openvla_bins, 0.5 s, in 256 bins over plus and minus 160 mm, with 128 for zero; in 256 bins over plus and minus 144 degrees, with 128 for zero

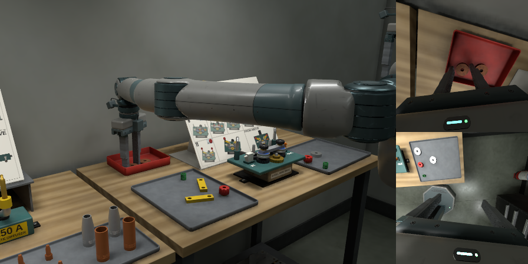R 695 -204 1331, -1 96 28, 89 -12 44, 128. L -225 108 1299, -1 96 29, 46 -25 85, 49. Base. Camera 499, 1 -96 -29

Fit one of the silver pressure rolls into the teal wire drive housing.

128 128 128 128 128 128 255 181 56 99 128 145 133 107 128 128 128
